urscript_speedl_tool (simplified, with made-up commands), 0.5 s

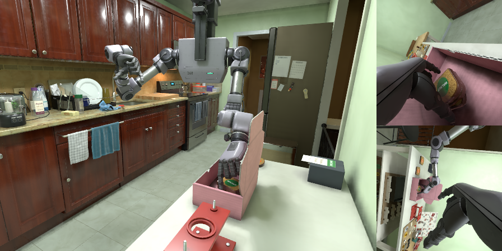R -257 19 922, 5 53 -85, 100 0 6, 69, tips 15 -11 123, 26 102 125, 5 43 74, -11 40 67, -27 37 61. L 160 354 637, 20 94 -28, 74 5 67, 69, tips 15 11 123, 26 -102 125, 5 -43 74, -11 -40 66, -27 -38 59. Base. Camera 404, 0 24 97, 100 -2 0

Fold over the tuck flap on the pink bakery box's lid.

right: speedl(in_tool([0.000, 0.000, 0.000, 0.00, 0.00, 0.00]), a=5)
right: rq_move(121)
right: set_thumb([0.000, 0.026, 0.003])
right: set_index([-0.001, -0.019, 0.001])
right: set_middle([0.000, 0.000, 0.000])
right: set_ring([0.000, 0.000, 0.000])
right: set_little([0.000, 0.000, 0.000])
left: speedl(in_tool([-0.015, -0.003, -0.170, 0.12, -0.07, 0.16]), a=5)
left: rq_move(113)
left: set_thumb([0.000, -0.014, 0.001])
left: set_index([-0.001, 0.013, 0.000])
left: set_middle([0.000, 0.000, 0.000])
left: set_ring([0.000, 0.000, 0.000])
left: set_little([0.000, 0.000, 0.000])
set_base([0.000, 0.000, 0.000])
